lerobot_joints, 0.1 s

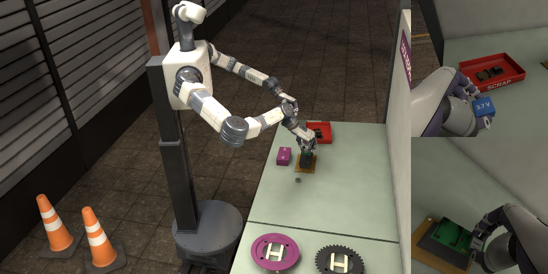R joints 66 48 -87 104 35 -69 78, 583 -211 102, -1 1 -100, 98 -18 -1, 16, tips 15 31 124, 24 62 125, 6 63 125, -10 43 56, -22 42 51. L joints 26 54 -52 105 53 -27 46, 530 162 73, 3 -58 -81, -99 10 -11, 14, tips 15 -27 124, 16 -66 125, 6 -45 63, -10 -43 56, -22 -42 51. Torso joints 805. Base. Camera 462 -1702 1101, -19 84 -51, 98 15 -13
{"right_j1.pos": 66.3, "right_j2.pos": 47.6, "right_j3.pos": -86.5, "right_j4.pos": 103.8, "right_j5.pos": 34.9, "right_j6.pos": -68.8, "right_j7.pos": 77.8, "right_grip.pos": 17, "right_thumb_x.pos": 14.6, "right_thumb_y.pos": 31.5, "right_thumb_z.pos": 124.0, "right_index_x.pos": 23.9, "right_index_y.pos": 61.9, "right_index_z.pos": 125.2, "right_middle_x.pos": 5.9, "right_middle_y.pos": 62.8, "right_middle_z.pos": 124.5, "right_ring_x.pos": -9.9, "right_ring_y.pos": 42.7, "right_ring_z.pos": 55.8, "right_little_x.pos": -21.6, "right_little_y.pos": 41.5, "right_little_z.pos": 51.3, "left_j1.pos": 26.4, "left_j2.pos": 54.4, "left_j3.pos": -51.7, "left_j4.pos": 104.7, "left_j5.pos": 53.1, "left_j6.pos": -26.7, "left_j7.pos": 46.1, "left_grip.pos": 15, "left_thumb_x.pos": 15.3, "left_thumb_y.pos": -26.6, "left_thumb_z.pos": 123.8, "left_index_x.pos": 15.6, "left_index_y.pos": -66.4, "left_index_z.pos": 125.2, "left_middle_x.pos": 6.2, "left_middle_y.pos": -44.7, "left_middle_z.pos": 62.9, "left_ring_x.pos": -10.0, "left_ring_y.pos": -43.1, "left_ring_z.pos": 56.1, "left_little_x.pos": -22.2, "left_little_y.pos": -42.2, "left_little_z.pos": 50.9, "t1.pos": 805.4, "forward.pos": 0.0, "left.pos": 0.0, "turn_left.pos": 0.0}

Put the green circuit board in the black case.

{"right_j1.pos": 64.9, "right_j2.pos": 48.8, "right_j3.pos": -86.2, "right_j4.pos": 105.0, "right_j5.pos": 32.4, "right_j6.pos": -66.7, "right_j7.pos": 79.8, "right_grip.pos": 1, "right_thumb_x.pos": 15.8, "right_thumb_y.pos": 41.2, "right_thumb_z.pos": 120.8, "right_index_x.pos": 22.5, "right_index_y.pos": 57.0, "right_index_z.pos": 124.0, "right_middle_x.pos": 5.7, "right_middle_y.pos": 58.2, "right_middle_z.pos": 122.7, "right_ring_x.pos": -10.0, "right_ring_y.pos": 43.1, "right_ring_z.pos": 55.3, "right_little_x.pos": -21.2, "right_little_y.pos": 41.5, "right_little_z.pos": 51.3, "left_j1.pos": 26.3, "left_j2.pos": 54.4, "left_j3.pos": -51.6, "left_j4.pos": 104.8, "left_j5.pos": 52.9, "left_j6.pos": -26.7, "left_j7.pos": 46.2, "left_grip.pos": 0, "left_thumb_x.pos": 16.9, "left_thumb_y.pos": -39.7, "left_thumb_z.pos": 120.1, "left_index_x.pos": 17.4, "left_index_y.pos": -52.7, "left_index_z.pos": 121.2, "left_middle_x.pos": 6.3, "left_middle_y.pos": -44.8, "left_middle_z.pos": 62.9, "left_ring_x.pos": -10.2, "left_ring_y.pos": -42.5, "left_ring_z.pos": 55.8, "left_little_x.pos": -21.9, "left_little_y.pos": -42.3, "left_little_z.pos": 50.9, "t1.pos": 805.4, "forward.pos": 0.0, "left.pos": 0.0, "turn_left.pos": 0.0}
